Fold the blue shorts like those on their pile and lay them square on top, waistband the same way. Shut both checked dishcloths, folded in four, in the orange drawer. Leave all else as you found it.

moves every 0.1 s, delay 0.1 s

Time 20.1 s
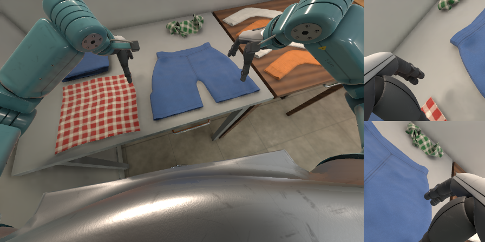C567 R545579337500600500483500599096t515488623i521606624m504606625e612560289 L450584340500600500517500401096t515512623i521394624m504394625e396563279 E490567

hold
E509497
E533488
E567476
E599464
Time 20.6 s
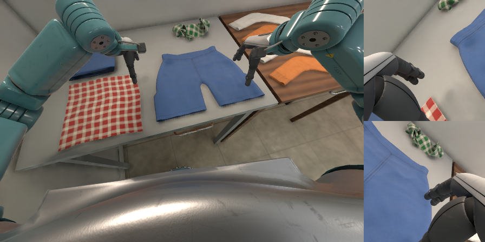C564 R556579330500600500495500600096t515488623i521606624m504606625e617561274 L462585344500600500505500400096t515512623i521394624m504394625e402563290 E497564

E621456
E629454
E621457
E598465
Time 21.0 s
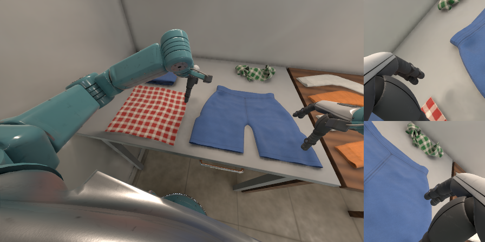C553 R596582284500600500546500589096t515488623i521606624m504606625e620564205 L522588344500600500454500411096t515512623i521394624m504394625e442566328 E528553

E563477
hold
hold
hold
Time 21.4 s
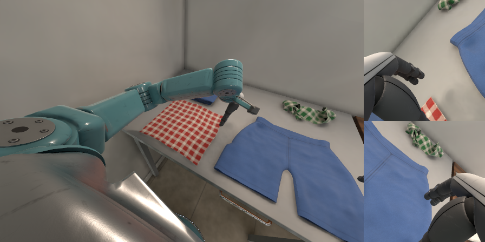C549 R605584261500600500564500577096t515488623i521606624m504606625e612565179 L545589335500600500436500423096t515512623i521394624m504394625e464568337 E540549

hold
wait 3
E490500
E469500
E440500
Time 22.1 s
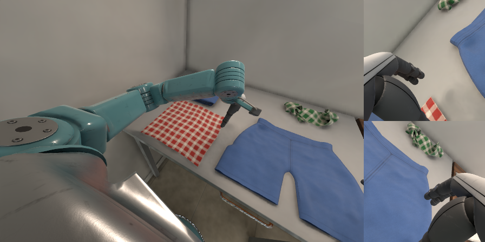C549 R604584263500600500563500578096t515488623i521606624m504606625e612565181 L543589336500600500437500422096t515512623i521394624m504394625e462568336 E539549

E409500
E382500
E360500
E346500
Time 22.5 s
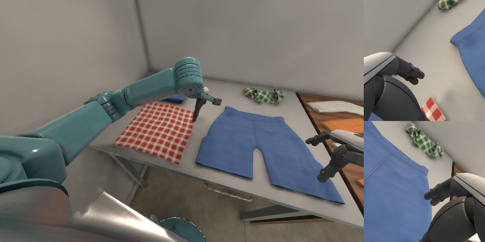C549 R584584302500600500527500596096t515488623i521606624m504606625e623565230 L499589346500600500473500404096t515512623i521394624m504394625e424568314 E516549

E340500
E342500
E352500
E370500
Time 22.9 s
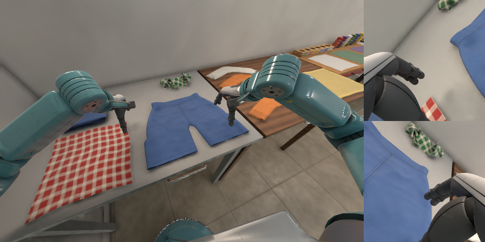C549 R519584341500600500460500592096t515488623i521606624m504606625e596565310 L426589321500600500540500408096t515512623i521394624m504394625e389568249 E476549

E394500
E425500
E457500
hold
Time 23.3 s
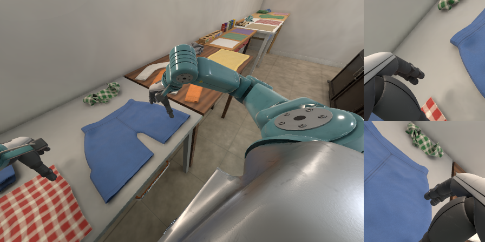C549 R473584340500600500426500567096t515488623i521606624m504606625e555565344 L396589284500600500574500433096t515512623i521394624m504394625e391568203 E452549

hold
hold
hold
hold
hold
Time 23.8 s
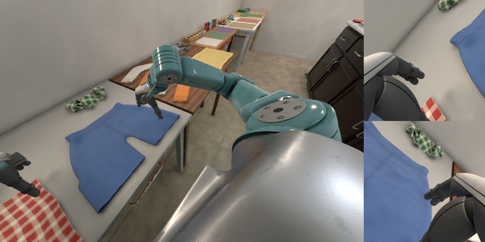C549 R466584338500600500422500562096t515488623i521606624m504606625e547565347 L393589277500600500578500438096t515512623i521394624m504394625e393568196 E448549

R500499500 L500499500
R500495500e502492500 L500495500e503500501
R500489500e504482500 L501488500e507498502
R501482499e506475499 L501482499e510492501
R501477499e505472498 L501477499e511487501
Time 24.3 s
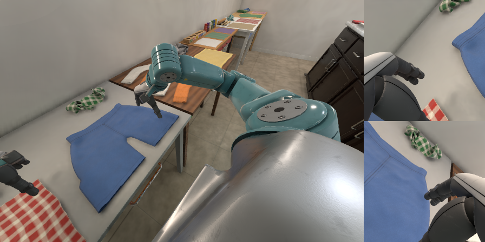C549 R464583339500600500422500562096t515488623i521606624m504606625e547563349 L391588278500600500578500438096t515512623i521394624m504394625e394570198 E448549

R500472500e503470498 L500472500500500501500e511483503
R500474500500500500500e503472497 L500473500e510482502
R500475500e503473497 L500476500e509481501
R500478500e504475497 L500478500e508481500
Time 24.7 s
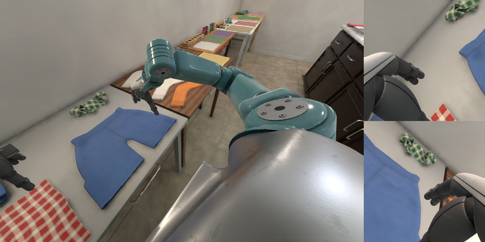C549 R461582342500600500422500562096t515488623i521606624m504606625e544561350 L388587281499600500578500438096t515512623i521394624m504394625e395572201 E448549

R500479500e504476497 L500479500e508482500
R500480500e503477497 L500480500e508482500
R500479500e503477497 L500480500e508482500
R500480500e503477497 L500481501e508482500
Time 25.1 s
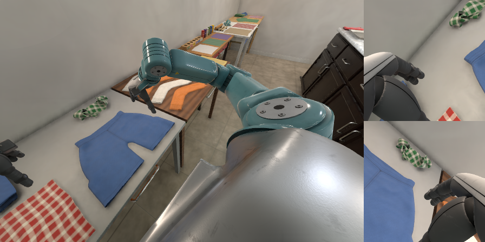C549 R458582344500600500422500562096t515488623i521606624m504606625e543559351 L385587283499600500578500438096t515512623i521394624m504394625e396574204 E448549

R500480500e503477497 L500480501e508482500
R500480500e503476497 L499479500e508482501
R499480500e502476497 L499480500e509483501
R499481501e503476497 L500482500e509484501
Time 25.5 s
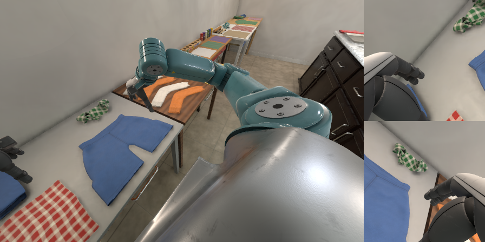C549 R455582347500600500422500562096t515488623i521606624m504606625e541559352 L382587285499600500578501438096t515512623i521394624m504394625e396575206 E448549

R500485501e504478497 L500486500e510486500
R500492500e503485498 L500492500500500499500e509494501
R500498500 L500498500e506501502
hold
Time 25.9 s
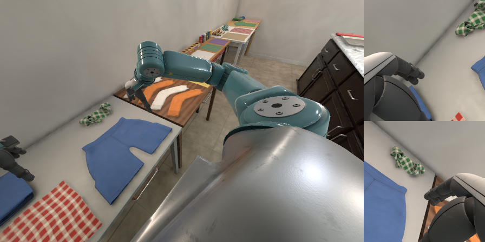C549 R454585348500600500422500562096t515488623i521606624m504606625e540558352 L381590287501600500578500438096t515512623i521394624m504394625e398578208 E448549

L499500501
hold
hold
E505501
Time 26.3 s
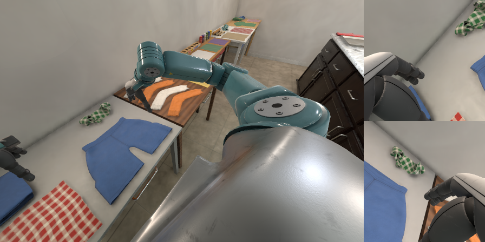C549 R454585348500600500422500562096t515488623i521606624m504606625e540558352 L381590287500600500578500438096t515512623i521394624m504394625e398578208 E448549

E524503
E554507
R500500500 E587511
E616514
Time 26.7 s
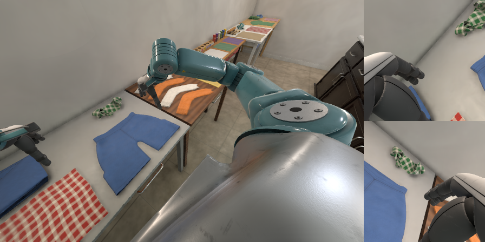C550 R470584353500600500431500572096t515488623i521606624m504606625e556558346 L389590302500600500569500428096t515512623i521394624m504394625e396578222 E456550

E637516
E649518
E648518
E636517
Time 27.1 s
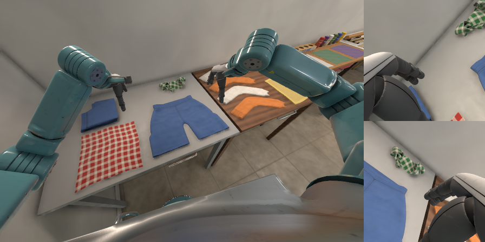C554 R551583345500600500491500600096t515488623i521606624m504606625e614557285 L456588355500600500509500400096t515512623i521394624m504394625e412577288 E495554

E614514
E583510
E549505
hold
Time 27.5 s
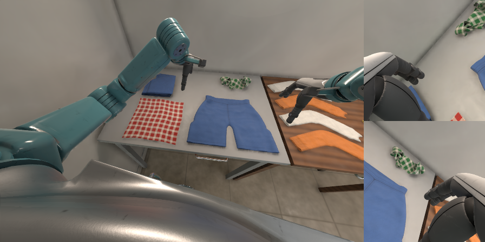C557 R592582314500600500532500595096t515488623i521606624m504606625e625556234 L509587362500600500468500405096t515512623i521394624m504394625e441576318 E518557

hold
hold
hold
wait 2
L496500503500496500500t500497501i500503501m500503500
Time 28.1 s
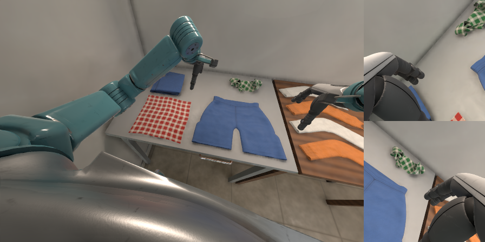C557 R594582311500600500535500594096t515488623i521606624m504606625e625556230 L513587362500600500465500406096t515512623i521394624m504394625e444576320 E520557

L491500506500493500500t500492501i500508501m500509500
L488501508499490500500t500489501i500511501m500512500
L486501509498488500500t500489500i500512500m500512500
L485501510499487500500t500489500i500511500m500512500
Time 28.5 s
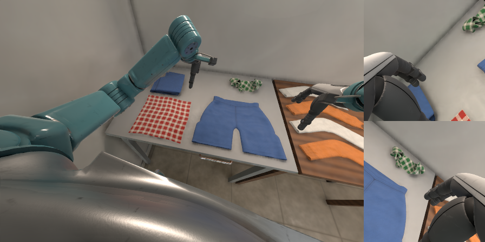C557 R594582311500600500535500594096t515488623i521606624m504606625e625556230 L510588364500600499474499403088t515505625i521402626m504402625e443576320 E520557

L484501512499486500500t500488500i500511500m500512500
L483502512499485500500t500487500i500512500m500512500
L482501513498485500500t500488500i500511500m500512500
L482502513498484501500t500497500i500502500m500501500
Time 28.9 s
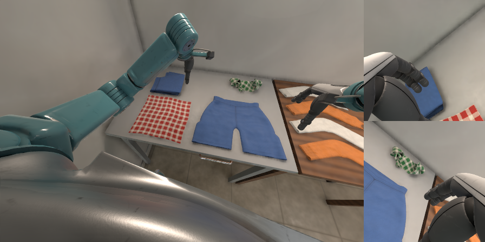C557 R594582311500600500535500594096t515488623i521606624m504606625e625556230 L502588369501600497497497400056t515489624i521418626m504418625e442575320 E520557

L482502513499484500500t501485498i500509499m500505499
L482501513499484500500t500498500i500503500m500503500
L481501513498484500500t500497500
L482501512499485500500t500491499i500508499m500505500
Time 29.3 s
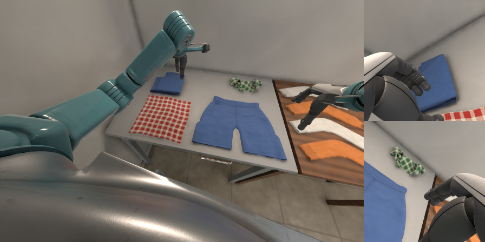C557 R594582311500600500535500594096t515488623i521606624m504606625e625556230 L494589375502600495521494402040t516480624i521425625m504424625e442574321 E520557

L483502512499486500500t500501500i500499500m500501500
L484501511499486501500i500499500
L486501510499487501500
L488501508499490500500
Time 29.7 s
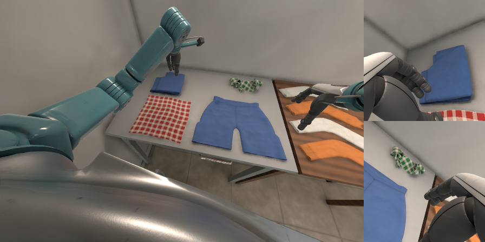C557 R594582311500600500535500594096t515488623i521606624m504606625e625556230 L487589379503600493541492409039t516480624i521426625m504425625e443573322 E520557

L490501507499492500500
L494500504500495500500
L498500501500498500500
L500500500
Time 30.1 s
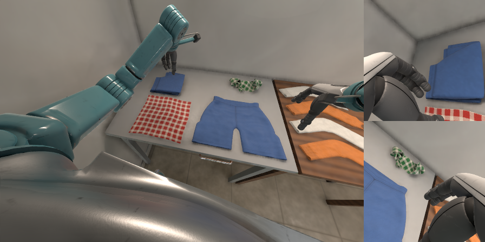C557 R594582311500600500535500594096t515488623i521606624m504606625e625556230 L484590382504600492550491414041t515481624i521425625m504425625e443572322 E520557

hold
hold
B499494505
B499483515
B498471526
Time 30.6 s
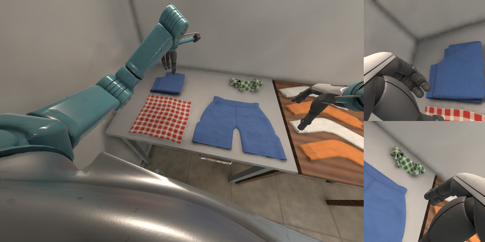C557 R594582311500600500535500594096t515488623i521606624m504606625e626556230 L484590382504600492550491414041t515481624i521425625m504425625e444572322 E520557

B498460535
B497450543
B497443550
B498439554
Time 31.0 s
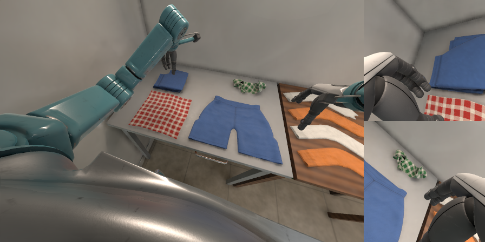C557 R594582311500600500535500594096t515488623i521606624m504606625e628556232 L484590382504600492549491414041t515481624i521425625m504425625e444572319 E520557

B498436556
B498436557
B498438555
B498443551
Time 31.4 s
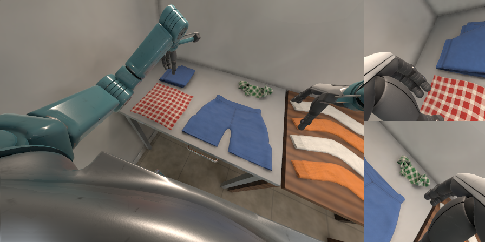C557 R594582311500600500535500594096t515488623i521606624m504606625e628556232 L484590382504600492549491414041t515481624i521425625m504425625e444572320 E520557

B497450545
B497458537
B498468528
B499480518
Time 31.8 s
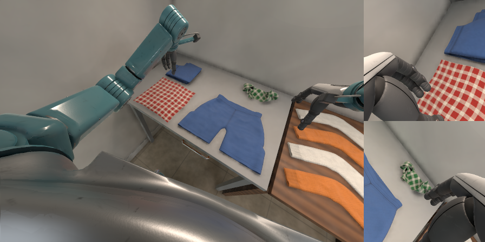C557 R594582311500600500535500594096t515488623i521606624m504606625e626556231 L484590382504600492549491414041t515481624i521425625m504425625e443572321 E520557

B500492508
hold
hold
hold
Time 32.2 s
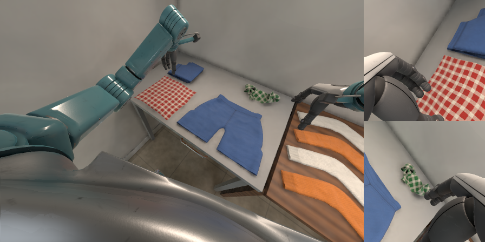C557 R594582311500600500535500594096t515488623i521606624m504606625e625556230 L484590382504600492550491414041t515481624i521425625m504425625e443572322 E520557

hold
hold
hold
hold
R499500501500500501500
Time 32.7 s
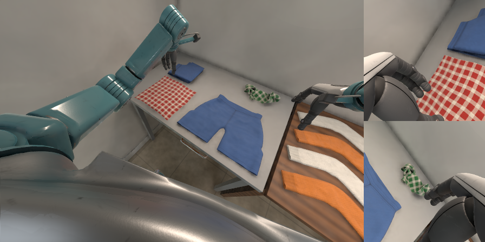C557 R594582311500600500535500594096t515488623i521606624m504606625e625556230 L484590382504600492550491414041t515481624i521425625m504425625e443572322 E520557

R494501502500501504500
R488503505500502509500
R481504507500502514500e498502505
R474503510500504520500e498502506
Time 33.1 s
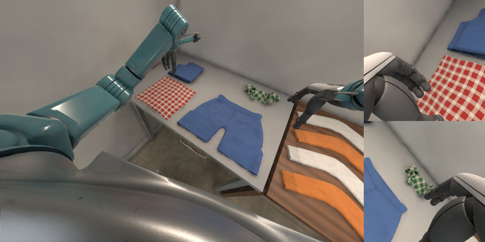C557 R589583313488599500536504593096t515488623i521606624m504606625e624557232 L484590382504600492550491414041t515481624i521425625m504425625e443572322 E520557

R467502512500505525500e497504508
R461499514499507530500e496506509
R456495515497509535500e495505511
R452489517495512541500e493507513
